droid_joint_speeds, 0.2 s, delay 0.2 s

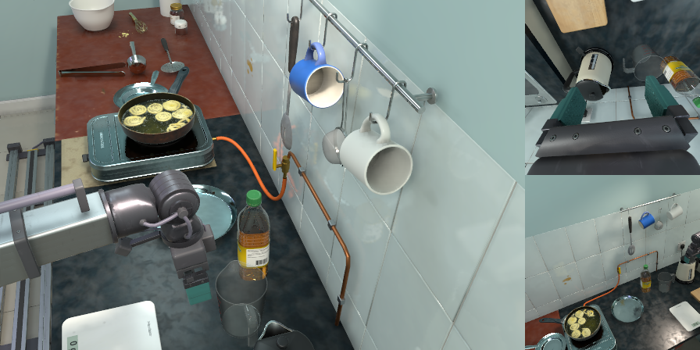R joints -9 90 90 -3 -85 8, 639 88 366, 9 -3 -100, -3 100 -4, 94. Torso joints 878. Base. Camera 573 -504 1084, 24 73 -64, 96 -29 2

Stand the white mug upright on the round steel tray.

[0.16, 0.012, 0.012, -0.69, 1.14, -0.52, 0.00, 0.000, 0.000, 0.000, 0.00]
